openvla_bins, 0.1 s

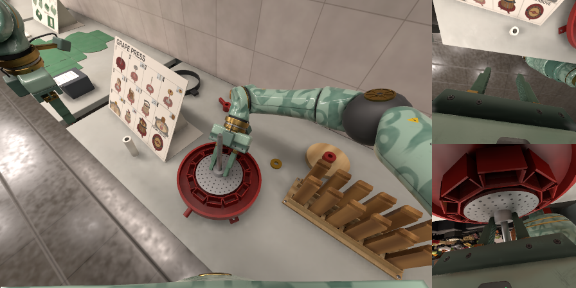R 10 73 560, -33 93 15, 88 36 -29, 35. L -379 -80 479, 0 62 79, 72 54 -43, 55. Base. Head -1 52. Camera 1436, 0 -62 -79

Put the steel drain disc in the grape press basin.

129 131 131 128 128 128 0 128 128 128 128 128 128 128 128 128 128 128 128
